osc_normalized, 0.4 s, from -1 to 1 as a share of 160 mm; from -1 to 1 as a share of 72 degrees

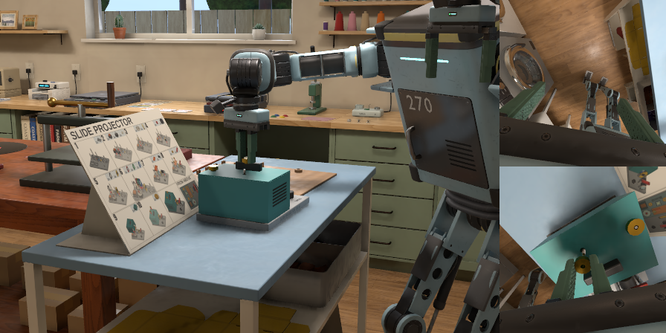R 535 -172 967, -1 0 -100, 38 -92 -1, 22. L 333 313 1198, 0 0 -100, 15 -99 0, 110. Base. Camera 1175 1206 1282, -42 -88 -22, -90 43 0

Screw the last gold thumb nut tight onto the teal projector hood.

[0.031, 0.002, -0.036, -0.002, 0.000, 0.228, 0.98, 0.000, 0.000, 0.000, 0.000, 0.000, 0.000, -1.00, 0.000, 0.000, 0.000]
